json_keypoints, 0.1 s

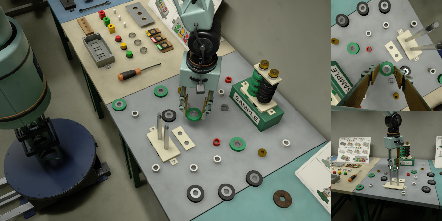R 568 -500 88, -1 -1 -100, -76 65 0, 55. Camera 159 -1014 970, 29 52 -81, 87 -49 0
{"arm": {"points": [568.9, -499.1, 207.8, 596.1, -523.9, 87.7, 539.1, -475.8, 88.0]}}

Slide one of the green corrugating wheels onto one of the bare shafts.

{"arm": {"points": [555.5, -500.4, 254.1, 578.2, -516.9, 132.8, 521.0, -483.6, 135.6]}}
